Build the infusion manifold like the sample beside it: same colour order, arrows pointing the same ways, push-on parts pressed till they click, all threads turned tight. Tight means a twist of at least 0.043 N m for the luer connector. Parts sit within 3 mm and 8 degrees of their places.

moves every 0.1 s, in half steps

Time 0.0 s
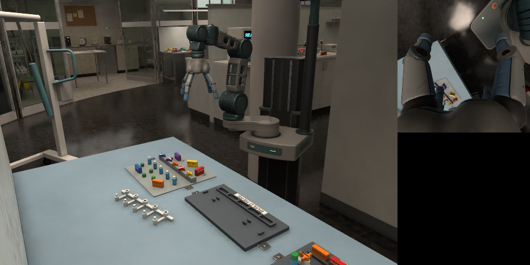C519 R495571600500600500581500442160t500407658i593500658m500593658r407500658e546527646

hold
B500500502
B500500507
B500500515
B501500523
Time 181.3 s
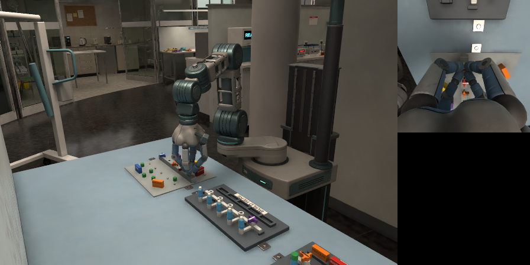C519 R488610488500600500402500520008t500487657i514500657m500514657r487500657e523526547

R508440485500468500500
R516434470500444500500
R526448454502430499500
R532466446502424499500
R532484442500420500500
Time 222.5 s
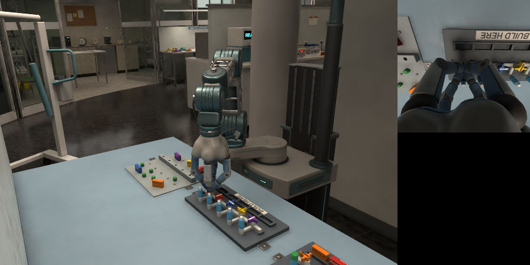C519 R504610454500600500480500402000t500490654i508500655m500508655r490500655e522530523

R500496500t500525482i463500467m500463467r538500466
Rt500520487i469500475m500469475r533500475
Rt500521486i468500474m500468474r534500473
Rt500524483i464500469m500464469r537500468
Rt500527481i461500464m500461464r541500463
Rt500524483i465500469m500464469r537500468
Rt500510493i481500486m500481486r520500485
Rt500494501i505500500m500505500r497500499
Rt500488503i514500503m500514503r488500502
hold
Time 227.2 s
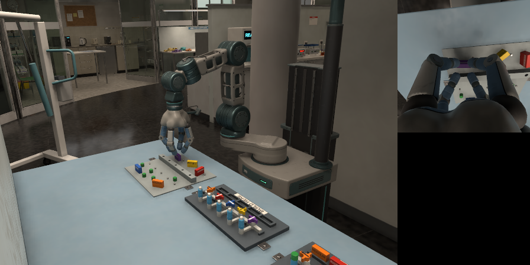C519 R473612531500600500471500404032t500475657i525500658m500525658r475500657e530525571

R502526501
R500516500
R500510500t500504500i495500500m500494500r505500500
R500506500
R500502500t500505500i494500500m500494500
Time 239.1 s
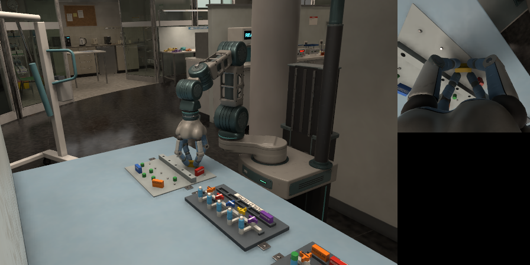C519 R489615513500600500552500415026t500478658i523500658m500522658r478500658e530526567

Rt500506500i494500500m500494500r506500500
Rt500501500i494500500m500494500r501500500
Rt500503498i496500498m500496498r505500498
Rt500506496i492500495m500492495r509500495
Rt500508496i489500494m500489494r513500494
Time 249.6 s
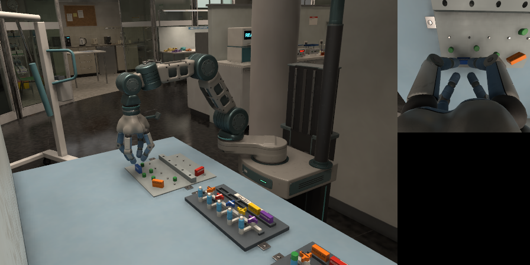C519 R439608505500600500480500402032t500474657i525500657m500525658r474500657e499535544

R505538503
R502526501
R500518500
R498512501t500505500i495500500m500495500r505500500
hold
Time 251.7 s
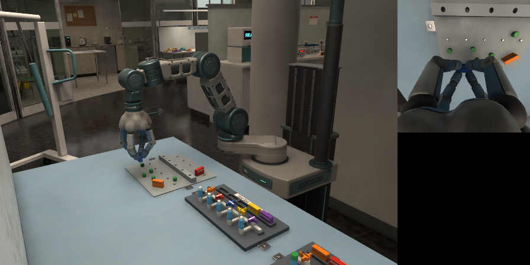C519 R442602504500600500480500402018t500481657i519500657m500519657r481500657e502533544

R575458444
R590478433
R594492432
R594500432
R594500432e527496485
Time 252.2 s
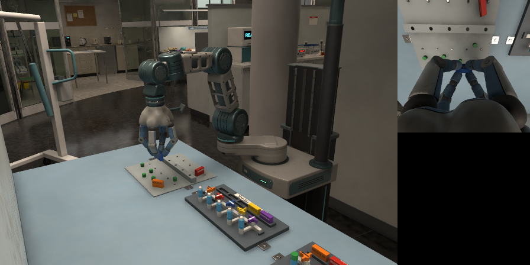C519 R465596487500600500480500402018t500481657i519500657m500519657r481500657e513529541

R594500430
R592500432499502498500
R594500430
R594500430
R592500432500500500500
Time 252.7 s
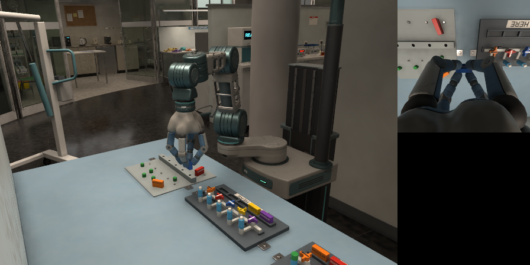C519 R489596469500600500479500402018t500481657i519500657m500519657r481500657e519528534

R592500432
R594500432
R594500430
R592504430
R589510435
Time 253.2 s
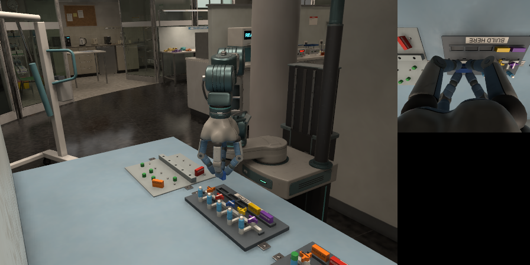C519 R514597451500600500479500402018t500481657i519500657m500519657r481500657e525529522

R575524446
R559538459
R532540476
R514534490
R503522497
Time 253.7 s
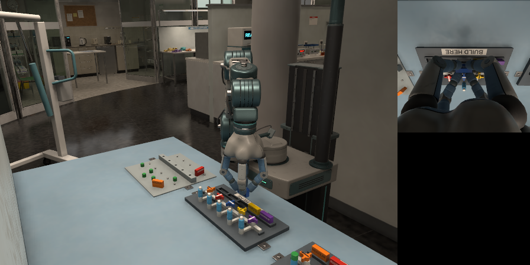C519 R527605441500600500479500402018t500481657i519500657m500519657r481500657e529530513

R500512500
R498506501
hold
hold
R500500500
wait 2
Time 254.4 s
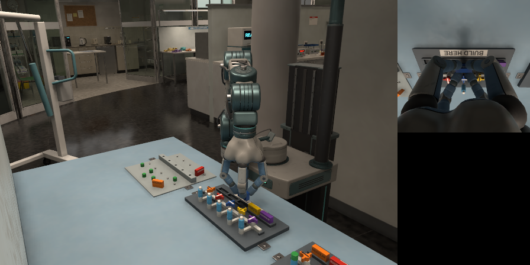C519 R526607441500600500479500402018t500481657i519500657m500519657r481500657e529531513

R502508501490500507500
R506518505481500514500
R505520509477500515500
R502518508481500512500
R501514504490500507500
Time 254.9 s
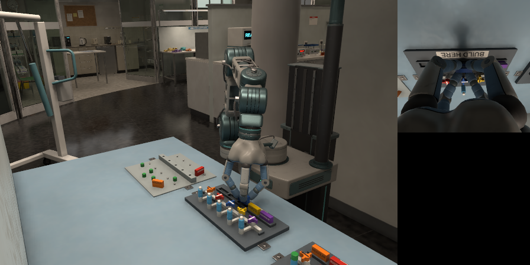C519 R527610442492599488480486403018t500481657i519500657m500519657r481500657e531528521

R502510501
R501506504
R502502508502500499500
R499502502510500493500m500490495r508499497
R496502495519500486500
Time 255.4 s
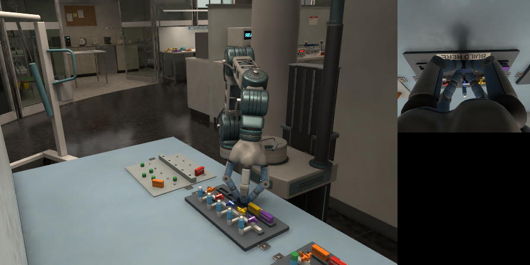C519 R527612443490598486480484403018t500481657i519500657m500518657r481500657e531529520

R495504491523500485500
R495504491519500488500e485522457
R496502495510500493500
hold
hold
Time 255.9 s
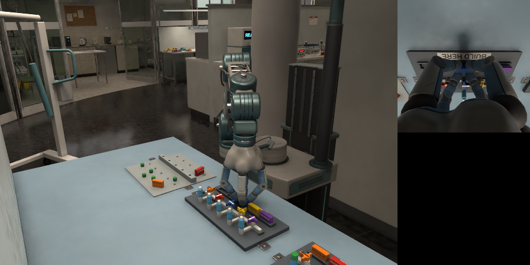C519 R526613442500600500479500402018t500481657i519500657m500518657r481500657e528532512

hold
hold
hold
R500504500
R500506500t500504498i493499497m500492496r506499497
R500506500t500501500i498500499m500497499r502500499
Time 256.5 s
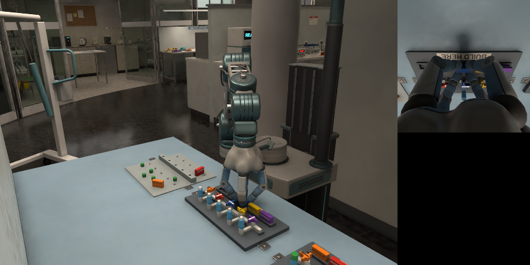C519 R526613442500600500479500402018t500481657i519500657m500518657r481500657e528532512

Rt500499500i501500500m500501500r499500500
R500500500t500497500i503500500m500503500r497500500
Rt500495500i505500500m500505500r495500500
Rt500491500i509500500m500509500r491500500
Rt500493500m500508500
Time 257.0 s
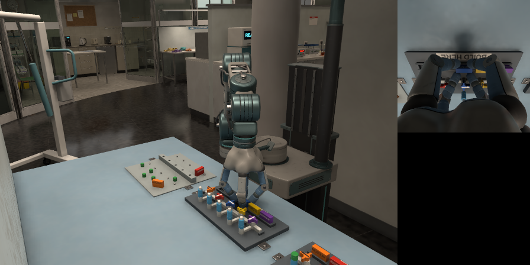C519 R526613441500600500479500402027t500477657i523500657m500523657r477500657e528532512

Rt500497500i504500500m500505500r496500500
R500498500
R500492500
R500484500
R500470500500502500500
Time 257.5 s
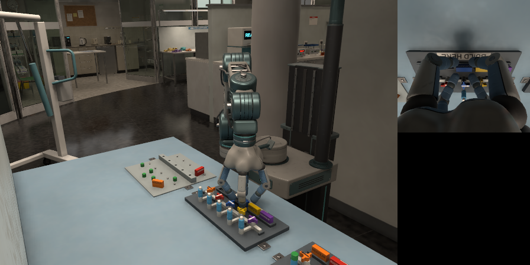C519 R527612441500600500479500402038t500472657i529500657m500529657r472500657e528532512

R497458505500504500500m500499500
R487452525500516500500t500502499i495500498m500495498r505500498
R471452549500530500500t500503500i497500500m500497500r503500500
R456464574500546500500t500502500i496500499m500496499r503500499
R446480592502560499500t500504499i493500498m500493498r507500498
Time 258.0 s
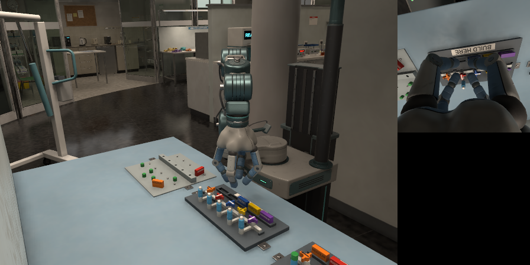C519 R522602448500600499464499407033t500474657i526500657m500526657r474500657e527529522

R442492599502570499500t500501500i499500500m500499500r501500500
R442498599500574500500t500503499i496500499m500496499r504500499
R442500599500574500500t500498501i504500502m500503502r497500502
R443500601502574499500r497500502
R442500599502570499500t500498501
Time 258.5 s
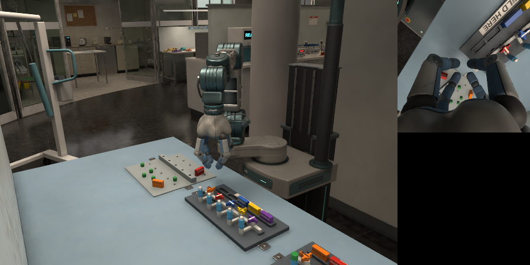C519 R508600474500600499416499447028t500476657i523500656m500523657r477500656e526525546

R444500597502564499500
R449500587502552499500m500501500
R456502574500538500500
R468504554500520500500
R479506536502510501500
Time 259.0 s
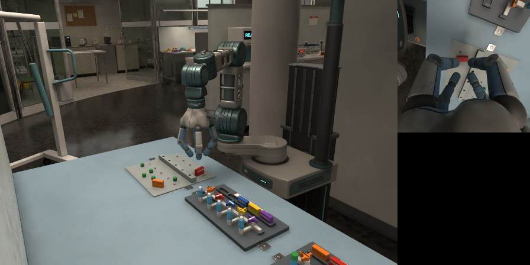C519 R494601498500600499400500492032t500474657i526500657m500525657r475500658e529525560

R490506516
R497508505
R500506500
hold
hold
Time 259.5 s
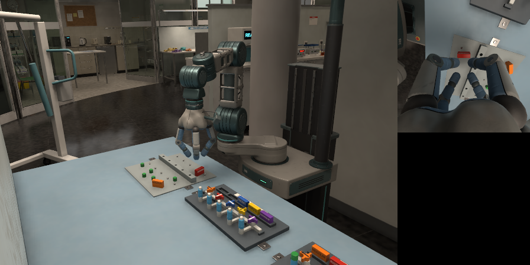C519 R493602500500600500400500494032t500474657i526500657m500525657r475500658e529525561

hold
R508518493
R515536487
R515546487
R508544493
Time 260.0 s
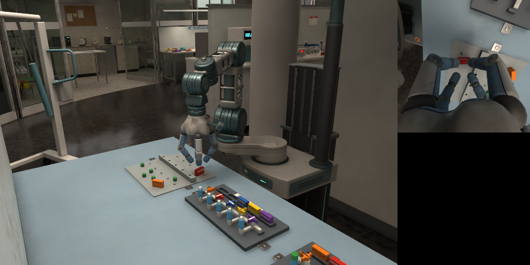C519 R494607498500600501400500493032t500474657i526500657m500525657r475500658e528525559

R503538497
R502528499
R500518500
R500510500t500505500i495500500m500495500r505500500
hold
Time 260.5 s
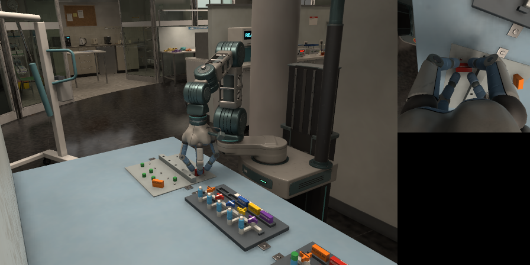C519 R495615497500600500400500493030t500476657i525500658m500524657r476500658e527525557

R500502500t500505500i495500500m500495500r506500500
Rt500505500i495500500m500495500r506500500
Rt500500501i495500500m500495500r501500500
Rt500502499i496500498m500497498r504500498
Rt500505497i492500496m500493496r509500495
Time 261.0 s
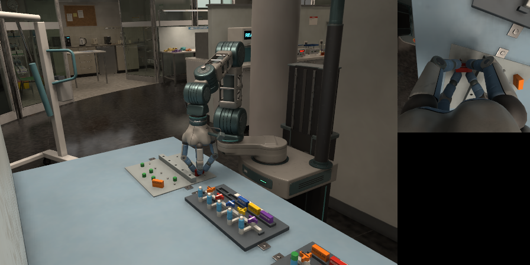C519 R495615497500600500400500493021t500480658i520500658m500519658r480500658e527525557

Rt500507496i490500494m500490494r512500494
hold
hold
Rm500491496
hold
hold
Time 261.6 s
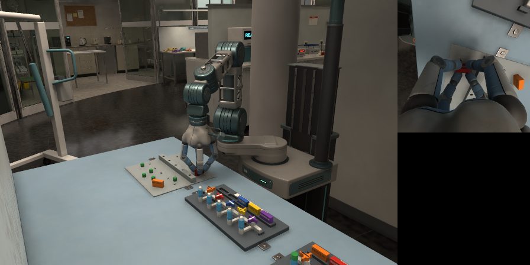C519 R495615497500600500400500493019t500481657i519500657m500519657r482500657e527525557

R500492500
R500482500500498500500
R500466500500496500500
R502454493500490500500
R515446473500474500500
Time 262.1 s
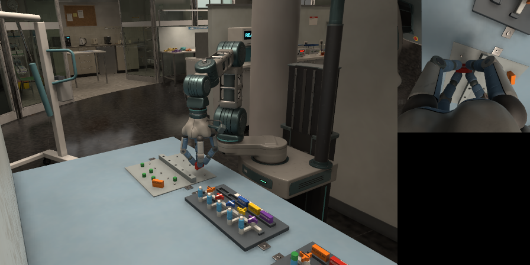C519 R496607496500600500401500488019t500481657i519500657m500519657r482500657e528525558

R528446448500456500500
R540462425500438500500
R546482413499426498500
R549494408499420498500
R550498410500420500500
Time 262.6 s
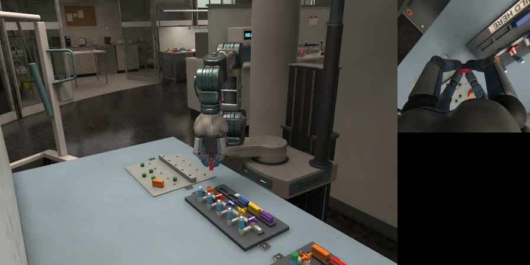C519 R507600476500600500426500433019t500481657i519500657m500519657r482500657e526525546

R550500410500422500500
R551504407500424500500
R546510413498434501500
R543516422498448501500
R529520445498468501500e501516449
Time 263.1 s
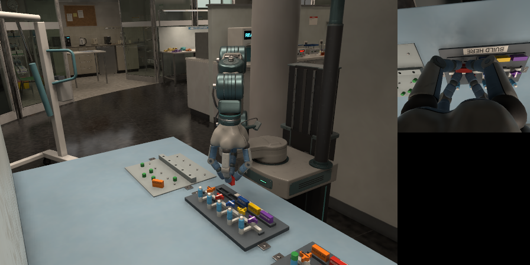C519 R519603454500600500475500403019t500481657i519500657m500519657r482500657e526527526

R517524468500484500500
R505520490
R501512498
R500506500498500499500
hold
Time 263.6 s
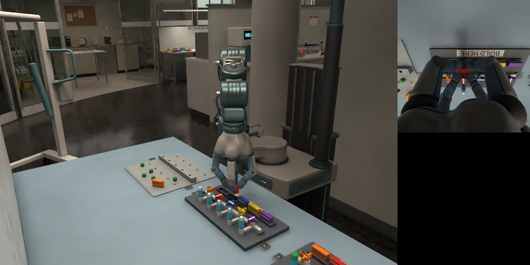C519 R520607451500600500479500402019t500481657i519500657m500519657r482500657e526529522

hold
R500502500
hold
hold
hold
R502508501490500507500
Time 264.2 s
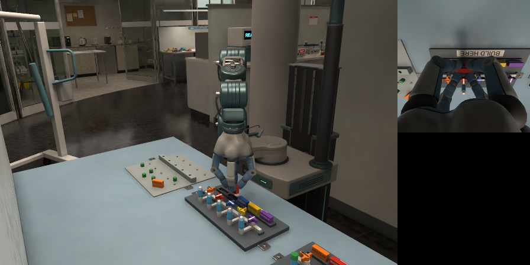C519 R520607451500600500479500402019t500481657i519500657m500519657r482500657e526529522

R506516505479500515500
R505518509478500517500
R502518508483500513500
R501516504490500507500
R501510502
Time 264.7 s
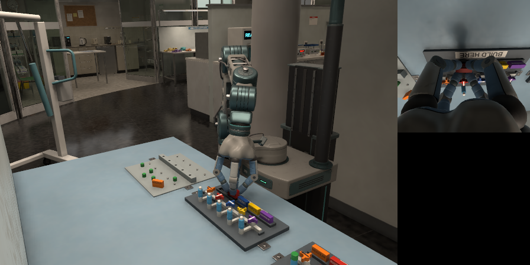C519 R521611452489598485480483403019t500481657i519500657m500519657r482500657e528527531

R501504504
R502502506502500499500
R501502502510500493500
R497502497521500485500
R493504492523500485500
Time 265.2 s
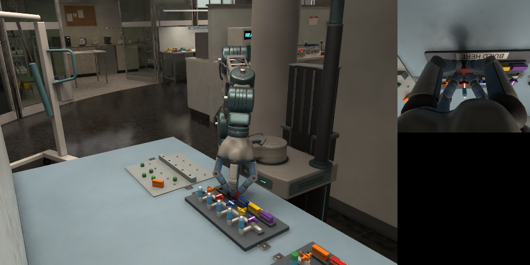C519 R521612452494599491479490403018t500481657i519500657m500519657r482500657e528528527

R495504491519500488500
R496502495510500493500
hold
hold
hold
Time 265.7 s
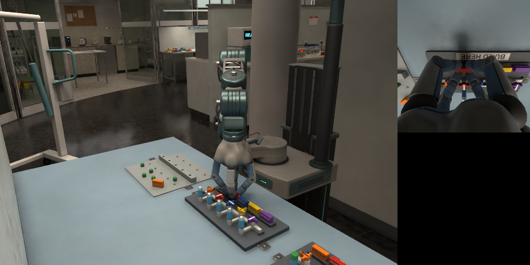C519 R520613451500600500479500402018t500481657i519500657m500518657r482500657e526530521

hold
R500504500
R500506500t500504498i494499497m499493497r508499496
R500506500t500501499i498500499m500498499r503500499
Rt500499500i501500500m500501500r499500500
Rt500497500i503500500m500503500r497500500
